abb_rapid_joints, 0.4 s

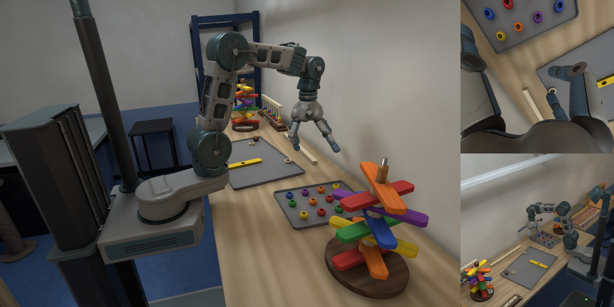R joints -14 2 11 101 1 69 -99, 574 120 139, 0 -1 -100, -37 93 0, 148, tips 0 -126 136, 41 0 158, 0 41 158, -126 0 136. Torso joints 589. Base. Camera 177 -643 498, 14 90 -42, 98 -19 -8
MoveAbsJ [-14.5,1.6,10.6,100.9,0.8,68.7,-99.3], vmax, fine, tool0;
g_MoveTo 148.1;
Set_thumb [0.0,-126.4,135.6];
Set_index [40.8,0.0,157.5];
Set_middle [0.0,40.7,157.8];
Set_ring [-126.1,0.0,135.7];
Set_torso [588.6];
Set_base [0.0,0.0,0.0];

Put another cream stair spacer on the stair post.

MoveAbsJ [-18.9,-4.4,20.6,95.1,0.0,64.3,-105.6], vmax, fine, tool0;
g_MoveTo 148.5;
Set_thumb [0.0,-125.7,135.1];
Set_index [41.4,0.0,158.2];
Set_middle [0.0,40.8,157.7];
Set_ring [-125.9,0.0,135.8];
